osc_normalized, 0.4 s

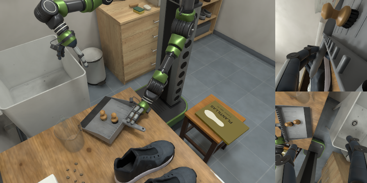R 640 69 321, 0 0 -100, 46 -89 0, 126, tips 0 -75 146, 12 74 147, -12 74 147. L 535 386 79, 93 37 -2, 4 -15 -99, 17, tips 0 17 143, 12 -14 144, -12 -20 146. Camera 840 868 918, -40 -55 -73, -81 59 0

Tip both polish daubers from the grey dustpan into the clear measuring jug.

[0.000, 0.000, 0.000, 0.000, 0.000, 0.000, -1.00, 0.000, 0.000, 0.000, 0.000, 0.000, 0.000, 0.000, 0.000, 0.000, -0.094, -0.038, 0.029, -0.060, -0.017, 0.000, 0.96, 0.000, 0.000, 0.000, 0.000, 0.000, 0.000, 0.000, 0.000, 0.000]
